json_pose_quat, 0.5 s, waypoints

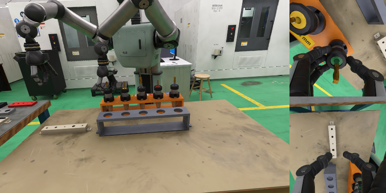R 598 -258 267, 0 1 -100, -87 -49 -1, 23, tips 0 -21 145, 23 103 129, 0 20 147, -23 103 129. L 363 -64 166, -1 0 -100, 97 -26 -1, 44, tips 0 29 144, 23 -22 145, 0 -33 147, -23 -23 145. Base. Camera 1060 501 450, -85 -39 -36, -40 91 -5
{"right": {"position": [0.598, -0.258, 0.267], "rotation": [0.005, -0.864, 0.503, 0.002], "gripper": 0.023, "thumb": [0.000, -0.021, 0.145], "index": [0.023, 0.103, 0.129], "middle": [0.000, 0.020, 0.147], "ring": [-0.023, 0.103, 0.129]}, "left": {"position": [0.363, -0.064, 0.166], "rotation": [0.001, -0.794, -0.608, 0.004], "gripper": 0.044, "thumb": [0.000, 0.029, 0.144], "index": [0.023, -0.022, 0.145], "middle": [0.000, -0.033, 0.147], "ring": [-0.023, -0.023, 0.145]}, "base": [0.000, 0.000, 0.000]}

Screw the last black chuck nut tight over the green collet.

{"right": {"position": [0.597, -0.258, 0.267], "rotation": [0.005, -0.864, 0.503, 0.001], "thumb": [0.000, -0.022, 0.145], "index": [0.023, 0.102, 0.129]}, "left": {"position": [0.360, -0.067, 0.168], "rotation": [-0.001, -0.997, -0.076, -0.002], "gripper": 0.029, "thumb": [0.000, 0.006, 0.136], "index": [0.023, -0.016, 0.143], "middle": [0.000, -0.010, 0.142], "ring": [-0.023, -0.015, 0.143]}}
